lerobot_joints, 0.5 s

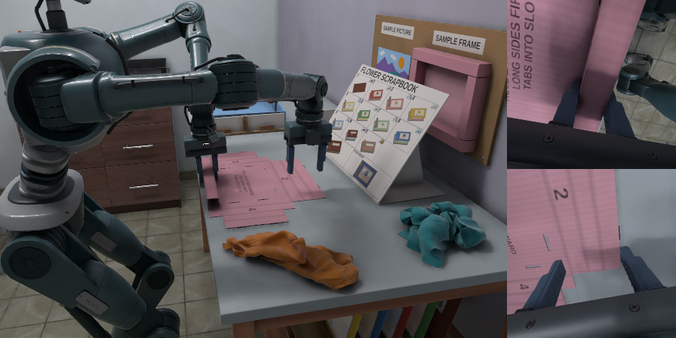R joints 95 16 -109 62 -76 78 -47, 570 -109 68, -4 1 -100, 100 -1 -4, 70. L joints 109 9 -128 116 -88 51 6, 334 28 13, 2 -1 -100, -100 6 -2, 29. Torso joints 345. Base. Camera 205 -1023 503, 22 89 -41, 97 -25 -2
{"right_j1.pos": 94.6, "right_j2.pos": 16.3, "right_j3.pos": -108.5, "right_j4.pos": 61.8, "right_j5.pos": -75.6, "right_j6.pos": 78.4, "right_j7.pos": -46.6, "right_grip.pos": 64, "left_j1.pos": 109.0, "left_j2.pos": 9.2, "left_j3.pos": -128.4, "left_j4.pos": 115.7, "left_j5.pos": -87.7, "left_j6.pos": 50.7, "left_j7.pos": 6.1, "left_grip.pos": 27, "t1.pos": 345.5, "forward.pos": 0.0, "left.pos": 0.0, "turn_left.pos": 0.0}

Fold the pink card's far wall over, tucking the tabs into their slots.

{"right_j1.pos": 87.0, "right_j2.pos": 2.2, "right_j3.pos": -108.0, "right_j4.pos": 40.1, "right_j5.pos": -75.1, "right_j6.pos": 78.2, "right_j7.pos": -49.4, "right_grip.pos": 64, "left_j1.pos": 107.9, "left_j2.pos": 9.4, "left_j3.pos": -129.0, "left_j4.pos": 115.1, "left_j5.pos": -87.7, "left_j6.pos": 50.1, "left_j7.pos": 5.5, "left_grip.pos": 22, "t1.pos": 344.9, "forward.pos": -0.1, "left.pos": -0.1, "turn_left.pos": 0.0}
